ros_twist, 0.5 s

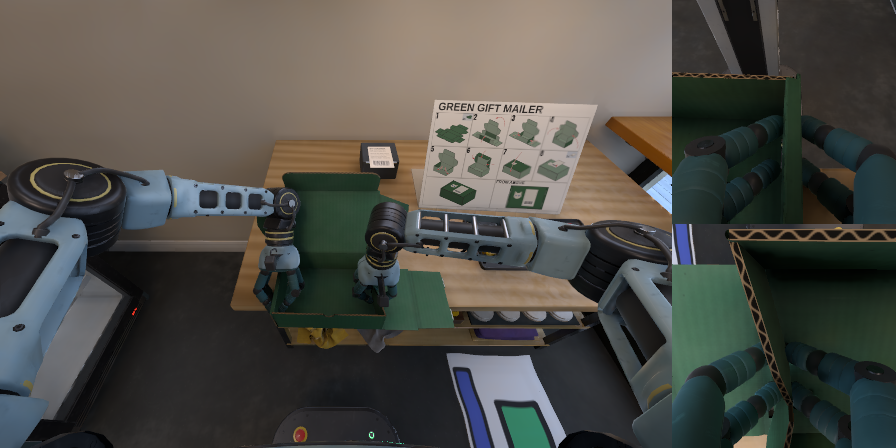R 386 -88 821, -7 0 -100, 2 100 0, 0, tips 19 -8 131, 19 8 125, -19 8 129, -19 -8 129. L 354 120 836, -69 1 -72, 1 100 0, 5, tips 19 15 129, 19 -6 129, -19 -10 127, -19 14 129. Base. Head 0 50. Camera 126 -2 1380, 64 0 -77, 0 -100 0

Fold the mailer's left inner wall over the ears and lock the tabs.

right_twist: {linear: {x: 0.000, y: 0.002, z: 0.000}, angular: {x: 0.00, y: 0.00, z: 0.00}}
right_gripper: {position: 0.007}
right_thumb: {thumb_x: -0.002, thumb_y: -0.019, thumb_z: 0.004}
right_index: {index_x: 0.000, index_y: 0.017, index_z: 0.005}
right_middle: {middle_x: 0.000, middle_y: 0.017, middle_z: 0.004}
right_ring: {ring_x: 0.000, ring_y: -0.016, ring_z: 0.003}
left_twist: {linear: {x: 0.000, y: 0.002, z: -0.004}, angular: {x: 0.00, y: 0.00, z: 0.00}}
left_gripper: {position: 0.000}
left_thumb: {thumb_x: 0.000, thumb_y: 0.000, thumb_z: 0.000}
left_index: {index_x: 0.000, index_y: 0.000, index_z: 0.000}
left_middle: {middle_x: 0.000, middle_y: 0.000, middle_z: 0.000}
left_ring: {ring_x: 0.000, ring_y: 0.000, ring_z: 0.000}
cmd_vel: {linear: {x: 0.000, y: 0.000}, angular: {z: 0.000}}
head: {pan: 0.00, tilt: 0.00}
